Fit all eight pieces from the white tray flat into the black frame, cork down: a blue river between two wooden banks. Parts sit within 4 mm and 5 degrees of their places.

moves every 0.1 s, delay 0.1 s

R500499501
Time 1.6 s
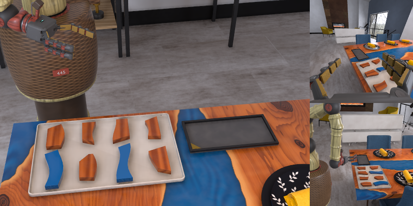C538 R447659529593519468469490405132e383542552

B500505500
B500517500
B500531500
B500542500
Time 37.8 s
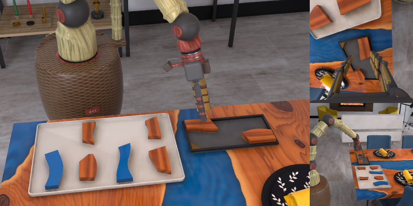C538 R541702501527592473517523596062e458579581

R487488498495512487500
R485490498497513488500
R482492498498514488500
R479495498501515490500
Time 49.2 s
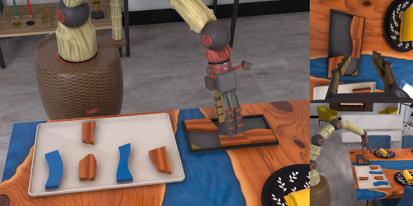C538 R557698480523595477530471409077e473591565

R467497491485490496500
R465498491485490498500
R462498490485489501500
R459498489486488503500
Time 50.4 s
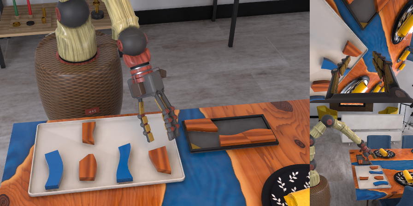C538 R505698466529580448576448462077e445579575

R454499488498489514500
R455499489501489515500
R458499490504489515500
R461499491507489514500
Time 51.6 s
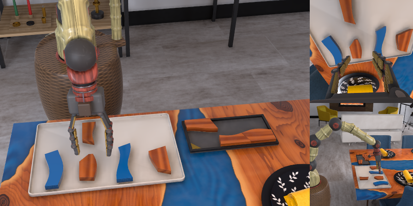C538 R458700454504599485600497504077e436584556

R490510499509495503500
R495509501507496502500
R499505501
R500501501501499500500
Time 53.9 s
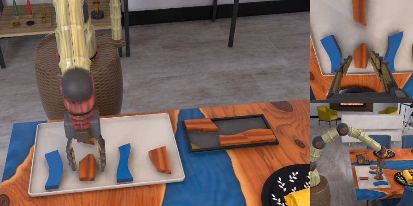C538 R455714453500600500599500514066e437594543

R500498500
hold
hold
hold
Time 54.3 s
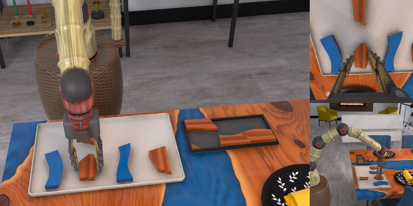C538 R455714453501600501599499514051e437594543

hold
hold
hold
R500488501
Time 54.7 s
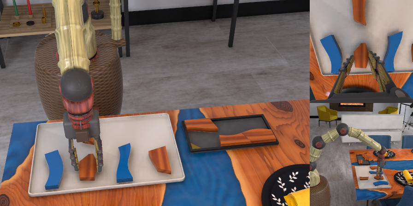C538 R455714453501600500599499514050e437594543

R501477502499497500500
R508470504499491500500
R516472507500486500500
R527482509501483501500
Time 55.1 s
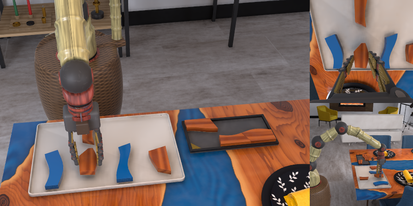C538 R456707454501600499598499520050e437590547

R537492512500481500500
R541498514500481500500
R541498515500481500500
R540498515500481499500
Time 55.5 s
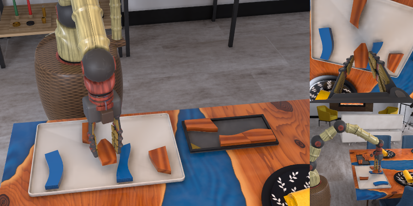C538 R471702458500600500589500545050e443589550

R539498515500480499500
R539498515500480499500
R540498514500481499500
R540498514501481500500
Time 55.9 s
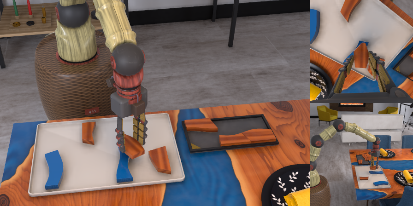C538 R488702465500600500572500569050e450589553

R540498514501481500500
R539499514500481499500
R539499514500481499500
R539498514500481499500
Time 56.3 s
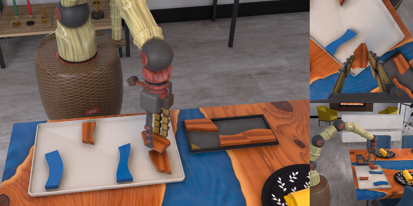C538 R508702471499600500547500589050e460591555

R539498514500481499500
R539498514500481499500
R539498515500481499500
R538499514500481499500
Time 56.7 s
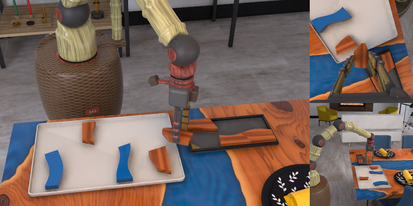C538 R523702477500600500523500597050e466593556

R535501513500482499500
R529504511500485499500
R523506509500488499500
R514507505500491499500
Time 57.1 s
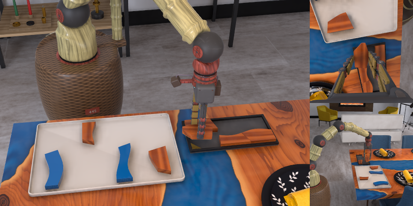C538 R539704482500600500497500600050e474596557

R507507503500493500500
R501505502
hold
hold
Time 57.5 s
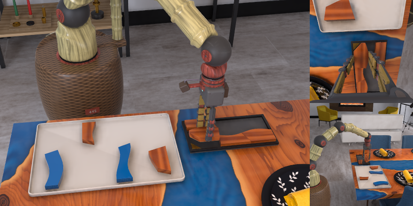C538 R543707484500600500486500599050e477599556

hold
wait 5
R498497500
hold
hold
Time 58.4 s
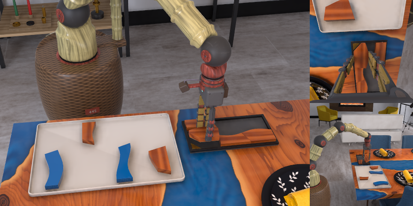C538 R543707484500600500487500599050e477599556

hold
R499499500
R500501500
R501503499
R501504499
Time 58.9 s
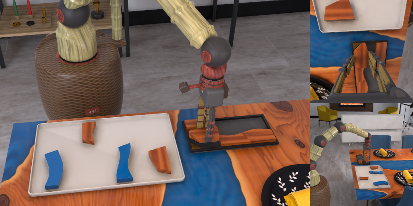C538 R543708483500600500487500599050e477599556

R500504500
R499503501
R500502501
R501503501
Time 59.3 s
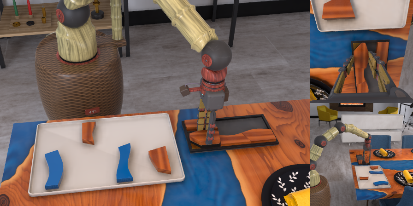C538 R544710483500600500487500599050e478601555

R501504501
R500503500
R498502499
R497502497
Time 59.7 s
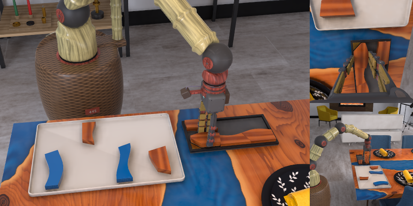C538 R545712483500600500487500599050e479602555

R497501497
R497500499
R497500499
hold
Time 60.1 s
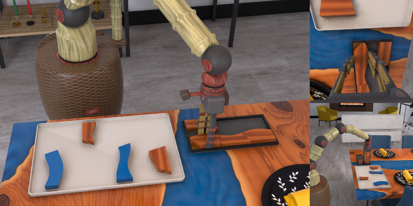C538 R544713482500600500486500599050e479602554

hold
hold
R499498500500500500500
hold
hold
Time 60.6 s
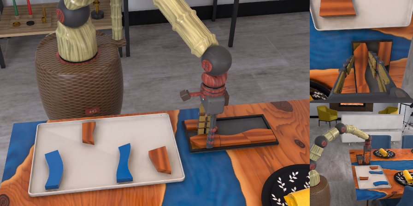C538 R544713482500600501486499599050e479603554

hold
R499498501500500500500
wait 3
R498498501500500500510
R498498501500500500509
hold
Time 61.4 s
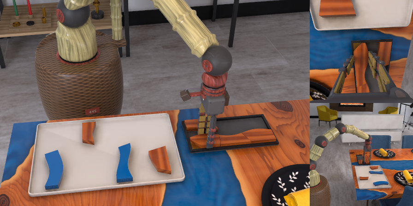C538 R544713482500600501486499599050e479603554

hold
hold
hold
R499497500500500500521
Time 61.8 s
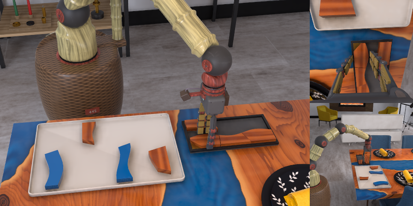C538 R544713482500600501486499599059e479603554

R498491500498500499500
R498484499497502498500
R498482500494505494500
R498485499491507491500
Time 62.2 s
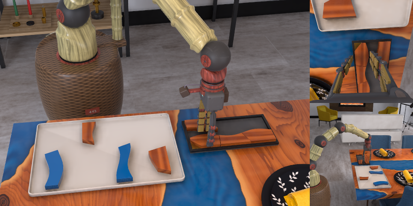C538 R544709482502600498488502599061e478600555

R497487500490509489500
R498486499489510488500
R497486498489510488500
R496486497490510488500
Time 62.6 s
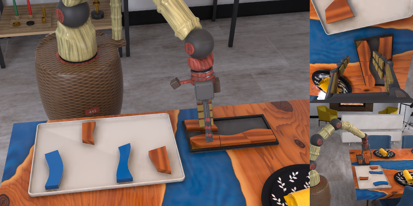C538 R544705481517597481504518598080e470591563

R493486496491511487500
R491487496492511487500
R488489495493512487500
R486491494494512487500
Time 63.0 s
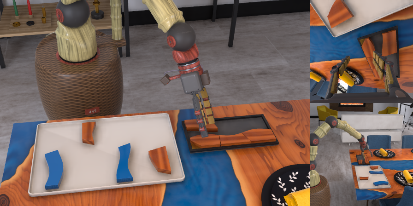C538 R541700479530589465524528593080e462584571

R484493492496513488500
R481494491498515489500
R480497490501516490500
R478498490504516491500
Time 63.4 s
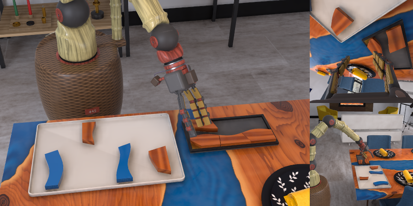C538 R534698476537581454548526584080e456582575

R478498490506517492500
R478498490506517493500
R477498490506517493500
R478498491506517493500
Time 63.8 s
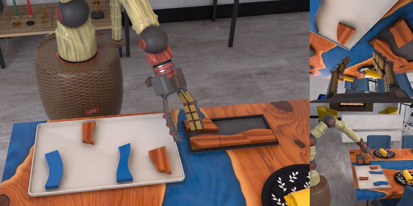C538 R525698471535580452570512571080e452581574

R478499491508516495500
R480500491510515498500
R481501492512514500500
R483502494514513502500
